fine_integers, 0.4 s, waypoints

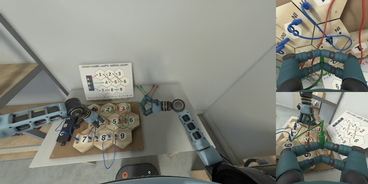R 451 -46 186, 28 92 -28, 93 -19 31, 5, tips 18 -10 108, 19 11 108, -19 5 107, -19 -5 107. L 419 228 97, 16 -16 -97, 70 71 0, 0, tips 19 3 110, 19 -7 110, -19 -9 108, -19 8 108. Base. Head -5 48. Camera 132 -6 672, 67 -6 -74, -9 -100 0
45144,-4556,18568,-15038,-15448,-14332,456,1841,-979,10792,1857,1097,10813,-1857,518,10693,-1857,-518,10709,41949,22806,9724,11111,27125,-1295,0,1857,318,10977,1857,-730,11043,-1857,-859,10841,-1857,849,10835,0,0,0,-868,8370

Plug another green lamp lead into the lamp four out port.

45173,-4555,18629,-15039,-15449,-14333,0,1817,-275,10207,2557,-103,9813,-1857,-464,9913,-1857,402,9987,42010,22642,7183,10881,26542,-1626,0,1857,-337,10478,1857,213,10409,-1857,-279,10433,-1857,271,10428,79,-4,2,-866,8368
